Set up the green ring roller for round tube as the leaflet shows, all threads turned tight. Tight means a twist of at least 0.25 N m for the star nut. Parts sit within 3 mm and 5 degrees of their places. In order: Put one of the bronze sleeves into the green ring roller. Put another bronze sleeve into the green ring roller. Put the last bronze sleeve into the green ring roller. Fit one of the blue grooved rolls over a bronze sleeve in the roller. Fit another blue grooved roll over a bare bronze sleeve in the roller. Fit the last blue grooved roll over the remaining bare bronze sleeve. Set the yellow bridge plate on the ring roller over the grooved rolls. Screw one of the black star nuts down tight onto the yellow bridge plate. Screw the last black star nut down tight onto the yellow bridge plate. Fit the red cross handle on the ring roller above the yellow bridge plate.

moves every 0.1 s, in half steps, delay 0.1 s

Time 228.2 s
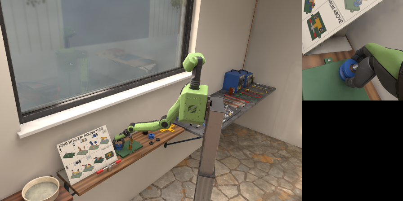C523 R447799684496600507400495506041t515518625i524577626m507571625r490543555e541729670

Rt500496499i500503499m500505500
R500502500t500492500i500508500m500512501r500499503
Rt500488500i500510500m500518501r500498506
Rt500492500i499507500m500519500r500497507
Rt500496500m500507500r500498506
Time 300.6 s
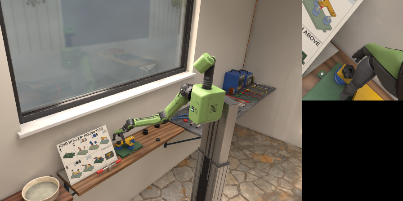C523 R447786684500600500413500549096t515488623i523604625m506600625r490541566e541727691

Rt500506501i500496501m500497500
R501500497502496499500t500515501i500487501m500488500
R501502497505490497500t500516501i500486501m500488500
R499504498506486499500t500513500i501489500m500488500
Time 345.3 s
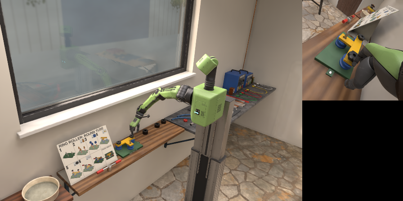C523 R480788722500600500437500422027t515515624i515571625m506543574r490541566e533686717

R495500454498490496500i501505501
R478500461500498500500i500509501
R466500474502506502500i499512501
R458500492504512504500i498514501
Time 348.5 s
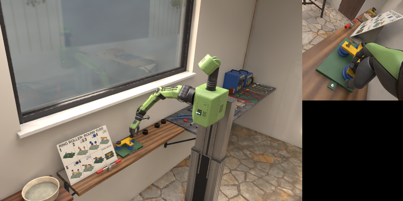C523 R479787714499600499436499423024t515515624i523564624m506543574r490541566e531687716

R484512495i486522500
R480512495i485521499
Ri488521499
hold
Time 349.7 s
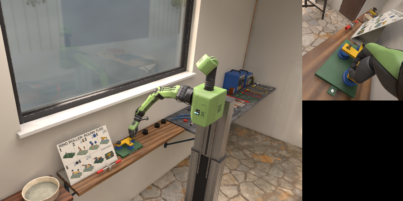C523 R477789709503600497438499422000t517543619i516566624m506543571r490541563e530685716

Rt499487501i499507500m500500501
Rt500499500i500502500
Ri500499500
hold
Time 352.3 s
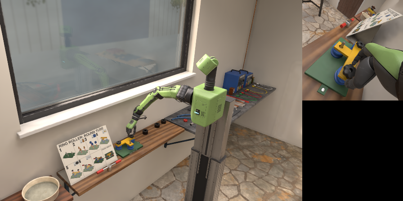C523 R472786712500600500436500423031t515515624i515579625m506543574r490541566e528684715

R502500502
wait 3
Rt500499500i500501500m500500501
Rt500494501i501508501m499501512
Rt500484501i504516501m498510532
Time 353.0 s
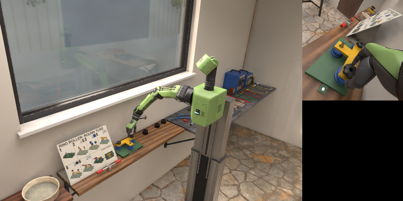C523 R472786712500600500436500423031t515515624i515579625m506543575r490541566e528684715

Rt500477499i507523499m499538547
Rt500479498i506516499m501560538
Ri505510498m502546520
Ri503505499m502538508
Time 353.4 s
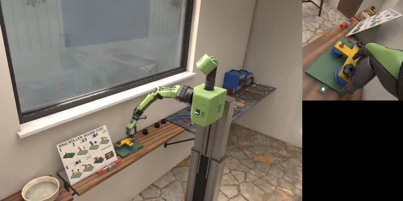C523 R472786713499600500436500423080t515491624i522602625m505570619r490541566e528684715

Rm501527500
Rm500511499
R500498500502498500500t500508501i500492500m500489500
R504498498502494504500t500511501i500488500m500486500
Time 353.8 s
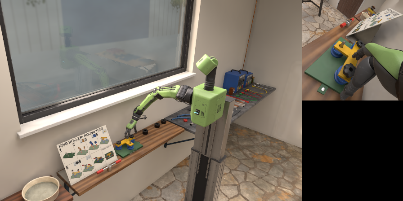C523 R471787712500600500436500423096t515488623i524605625m507608625r490541566e528684715

R504500496502490506500t500515501i500488500m500488500
R502502496504488506500t500512500i500489500m500488500
R500502498504488506500t500512500i500487500m500488500
R500502498504490506500t500513500i500487500m500488500
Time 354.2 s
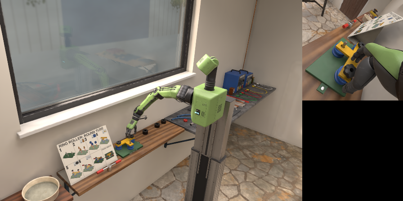C523 R472787712496600502442500419070t515504624i524589625m507590625r490541566e528684715

R502502498504490506500t500502500i500499500m500496500
R502502498504490506500t500510499i500498500m500496499r500500499
R502502498504490506500t500501500i500496500m500497500r500500501
R500502498502490506500t500504500i500495500m500495500
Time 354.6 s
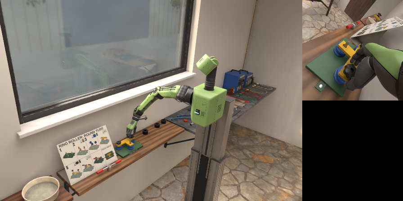C523 R472787712492600505447500415055t515512624i524582625m507582625r490541566e528684715

R500502498504488506500t500504500i500498500m500498500r500500501
R500502498504488506500t501518497i499493499m499492498r500500498
R500500498502492506500t500504500i500497500m500498500r500500499
Rt501511498i499492499m500492499r500500498
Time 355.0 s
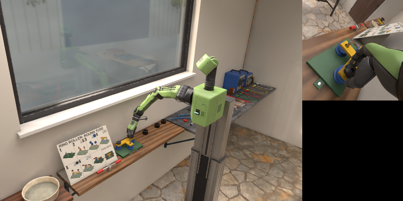C523 R472788711488599507454500411041t515520624i524576625m506577625r490541566e528684715

Rt500493501i500503500m500503501r500500501
R500500498t500493501
Rt500502500i500498500m500499500
Rt501519496i500490499m500491498r500500498
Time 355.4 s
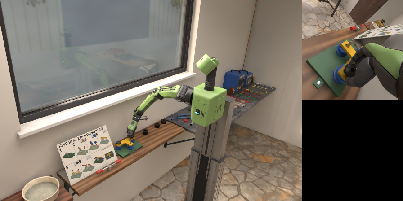C523 R471788711486599506455500411041t515519624i523575625m506575625r490541565e529685715

Rt502532491i499484497m500485496r500500497
Rt500498500i500502500m500497501r500500501
Rt501508499i499496500m500497500r500500501
Rt502520495i499489498m500492498r500500499
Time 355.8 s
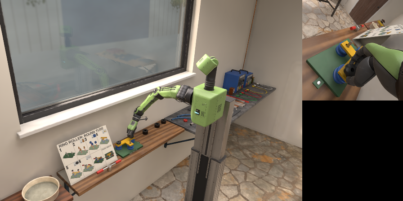C523 R471788711486599506455499411033t515524624i524572625m506571624r490541564e529685715

Rt504532489i499484496m499487495r500500497
hold
R500498498500506496500t504532489i498483496m499486495r500500497
R500498498496516492500
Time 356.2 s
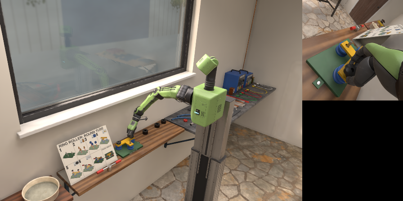C523 R471788711486599506455499411031t515524624i524571625m506570624r490541563e529685715

R498498498493526488500r500500497
R498498500491530486500r500501497
R498498500491530486500t507532488
R498500500491530486500t509532488r500501497
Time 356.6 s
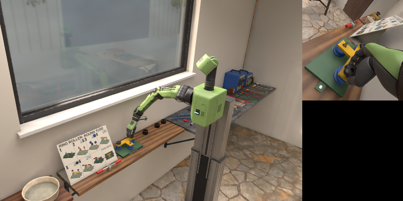C523 R472788711495600503442500418030t511524624i525570625m505569624r490541559e529684715

R498500500491530488500
R498498500491530488500
R498498500491524490500t510532489i497484495r500501499
hold
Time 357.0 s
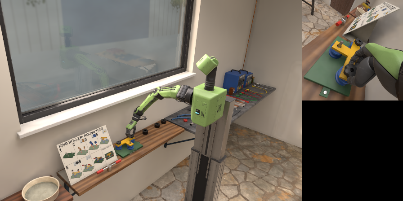C523 R472788711504600497427501432030t511525624i525570626m505569624r490542556e529685715

Rt512532489i496483495
hold
hold
R498500498496512496500
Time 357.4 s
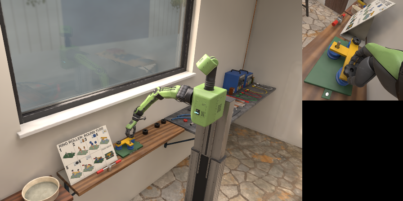C523 R471788711505600495424501435030t511525624i524570625m505569624r490543556e529685715

R498500500491524490500t513532488
R498500500489528489500
R498500500491528488500
R500500500494518492500
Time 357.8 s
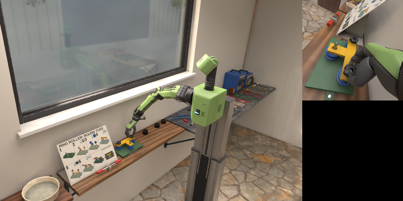C523 R471788712509599489417502445030t511524624i524570625m505569624r490543556e529686715

hold
Rt514533488
hold
Rt512525492i497487496m501491497
Rt504509498i499495499m500497499
Rt500499500i500501500m500501500
Rt500498500i500502500m500502500
Rt501497500i500503500m500503500
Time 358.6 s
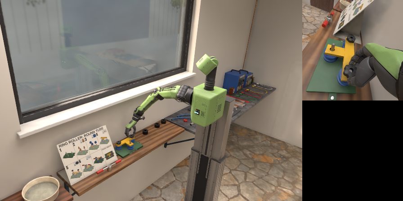C523 R471788711511598486413503451033t510522624i524572626m505570624r490543556e529686715

R500500500500502500500t501497500i500504500m500504500
R500500500t503494500i500504500m500507501r500498504
Rt504495500m501504501r500497506
Rt504498501r500498508
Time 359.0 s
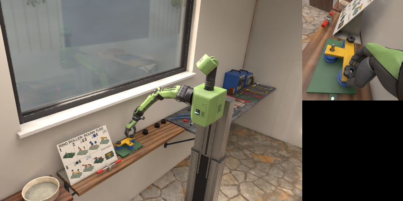C523 R471788711511598486413503452043t512517624i524576626m505575625r490541558e529686715

hold
R502500500502498500500r500500504
R504500500506486506500
R504500498509472512500t500501500
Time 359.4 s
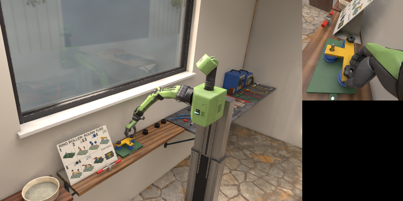C523 R471788711511598486413503451045t515516625i524577626m506576625r490540564e529686715

R506500498511466513500r500500501
R506500498513466513500
R506498496513464513500
R506498496511464515500
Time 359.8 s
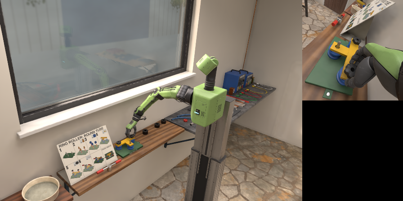C523 R472788712505600495425501434044t515517625i524577626m506576625r490540566e529685715

R504498496511464515500
R504500498511466515500
R504498496511466515500
R504498496509468516500
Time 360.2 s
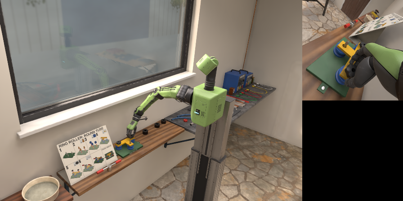C523 R472788711494600503444500417044t515517625i524577626m506576625r490540566e529685715

R502498498507478510500
hold
hold
Rt500505500i499495500m500496500
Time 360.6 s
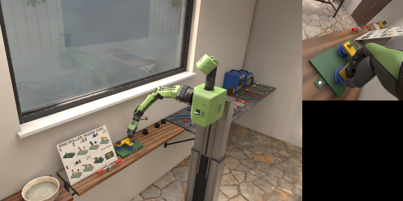C523 R473788711486599507458500409044t515517625i524577626m506576625r490540566e529684715

Rt500508500i500491500m500492500
Rt501509498i499495499m500496499r500500499
Rt502519495i499492498m500492497r500500497
R500500500t503529490i498488496m500487495
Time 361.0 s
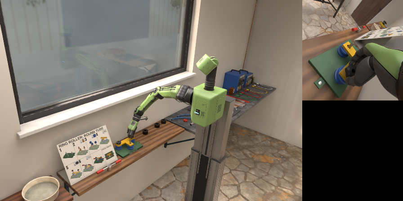C523 R472788711486599507458500409034t515523624i524571625m506573625r490540566e529684715

Rt503530490i499486496m499486495r500500497
R500498498500502500500t502530490i498485496m499484495r500500497
R498498498496512494500i498485496m499483495
R498498500493522490500r500500497
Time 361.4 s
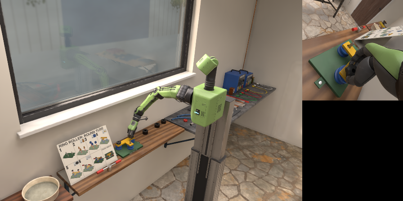C523 R473788711487599506457500410031t515525624i524570625m506572625r490540562e529684715

R496498500491528486500r500501497
R496498502491530486500
R494498502491530486500t507531489r500501497
R494500504491530486500
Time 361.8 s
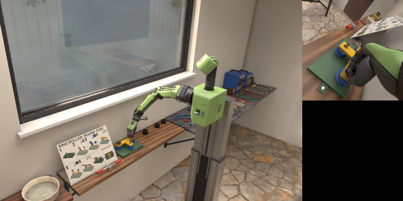C523 R473788711496600502443499418031t511525624i524569625m506572625r490541559e529684715

R494500504491532486500t511531489i498488497m499483494r500501498
R494498504491530488500
R496498504496520494500
Rt514530489i497487496r500501499
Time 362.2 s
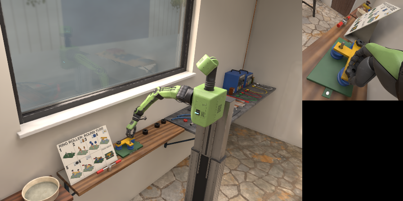C523 R473788711505600495426500432030t508525623i525568625m506572625r490542556e529685715

hold
Rt515530489
R496500502500506498500
R496500502498514494500t516530489
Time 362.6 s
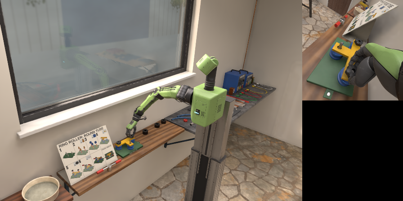C523 R473788711506600494426500433030t509525623i525569625m506572625r490543555e529685715

R496500504493524490500
R496500504491528490500
R496500504489528491500t516531489i496486496
R496500504494520492500
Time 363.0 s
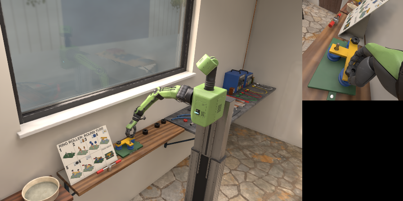C523 R473788711510599489417502444030t510525624i525569625m506572625r490543555e529685715

Rt517531488m500482493
hold
Rt518531488
R498500504500506500500
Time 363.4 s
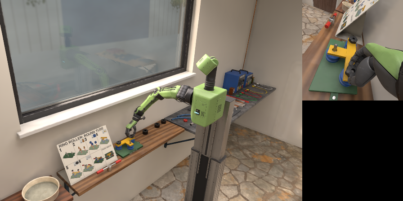C523 R472788711512598486415503448031t510525624i525569625m506572625r490543555e529686715

R498502506496516496500
R496502506494526492500t519532488
R496502506491530490500
R496502506491528490500
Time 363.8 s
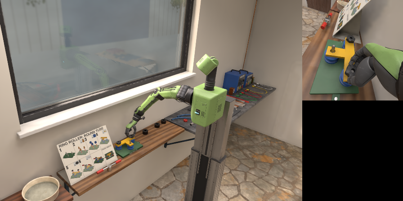C523 R472788711513597482410504457031t512525624i524570625m507572625r490543555e530686715

R500502502494520492500i497483495m498484494
R502500500498510496500
hold
Rt507530488
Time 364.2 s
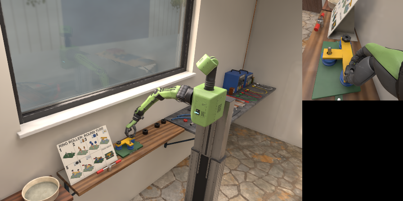C523 R472788711515596476406506465031t522525624i523570625m505571624r490543555e530687715

Rt504523492i498487496m500488496
Rt502508498i499496499m500496499
Rt500499500i500501500m500501500
Rt500498500i500502500m500502500
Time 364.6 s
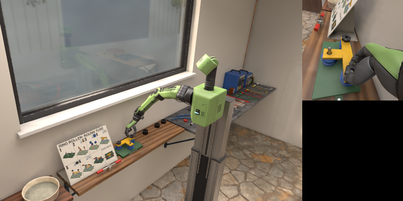C523 R472788711515596476406506465033t522524624i523571625m505573625r490543555e530687715

Rt501497500i500503500m500503500
Rt501496500i500504500m500504500
Rt497491500i500507500m501508500r500498505
Rt495493500i500506500m501505501r500499505
